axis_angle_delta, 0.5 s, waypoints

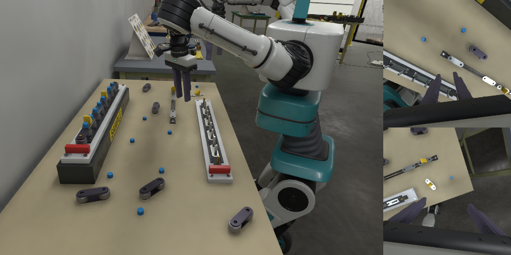R 449 -269 187, 0 0 -100, 0 -100 0, 128. L 421 100 97, -6 -13 -99, 93 -37 -1, 38. Base. Camera -28 985 479, 37 -81 -46, -90 -44 5

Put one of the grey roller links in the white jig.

right position: 0.0 0.0 0.0; rotation: 0.91 0.40 0.00 0.1
left position: 11.4 -0.5 -3.0; rotation: 0.17 -0.02 0.98 40.7
base: 0.0 0.0 0.0
